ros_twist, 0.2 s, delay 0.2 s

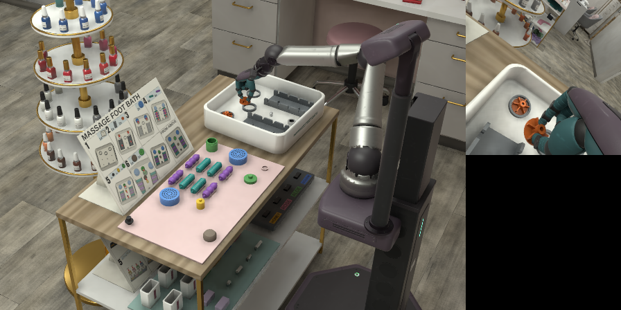R 611 -196 121, 0 0 -100, 100 -6 0, 4, tips 16 33 124, 16 60 126, 7 46 63, -10 43 55, -22 42 51. Base. Camera -449 1700 1474, 41 -69 -60, -86 -51 0

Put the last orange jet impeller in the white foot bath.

twist: {linear: {x: 0.073, y: -0.220, z: -0.041}, angular: {x: 0.00, y: 0.00, z: 0.00}}
gripper: {position: 0.000}
thumb: {thumb_x: 0.000, thumb_y: 0.000, thumb_z: 0.000}
index: {index_x: 0.000, index_y: 0.000, index_z: 0.000}
middle: {middle_x: 0.000, middle_y: 0.000, middle_z: 0.000}
ring: {ring_x: 0.000, ring_y: 0.000, ring_z: 0.000}
little: {little_x: 0.000, little_y: 0.000, little_z: 0.000}
cmd_vel: {linear: {x: 0.000, y: 0.000}, angular: {z: 0.00}}
